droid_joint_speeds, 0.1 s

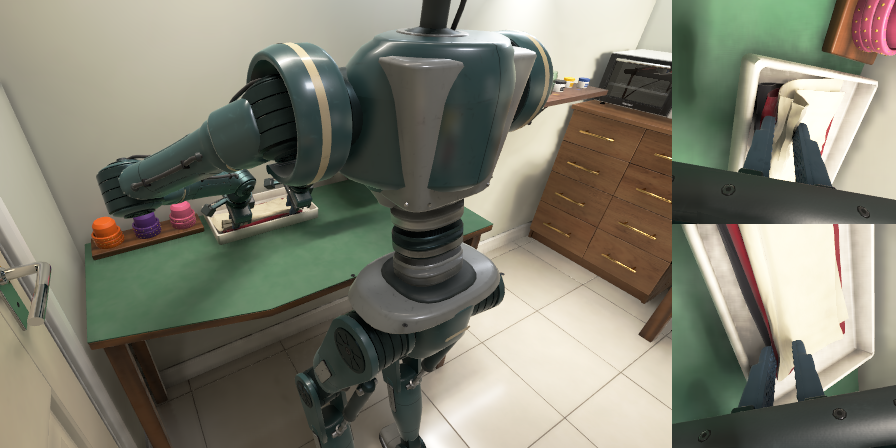R joints 79 0 -127 78 -132 56 18, 508 10 785, 51 -3 -86, 86 -3 51, 18. L joints 54 42 -89 96 28 -57 -18, 513 190 788, 52 0 -85, 85 -3 52, 20. Torso joints 444. Base. Camera -394 430 1374, 70 -46 -55, -53 -85 2

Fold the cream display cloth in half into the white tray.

[0.02, -0.01, 0.02, 0.00, 0.02, 0.02, -0.01, 0.84, 0.00, 0.00, 0.00, 0.00, 0.00, 0.00, 0.00, 0.82, 0.000, 0.000, 0.000, 0.00]
